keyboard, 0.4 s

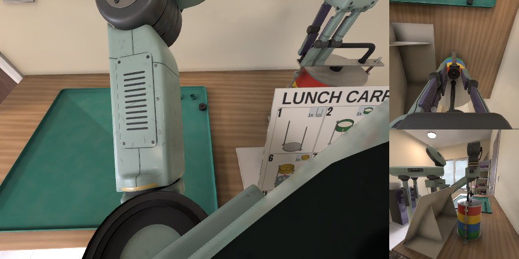R 251 200 346, 0 100 0, -7 0 100, 31. Base. Head -33 55. Camera 437, 0 82 57, 100 0 0

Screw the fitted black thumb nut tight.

> f1 s1 q1 x11
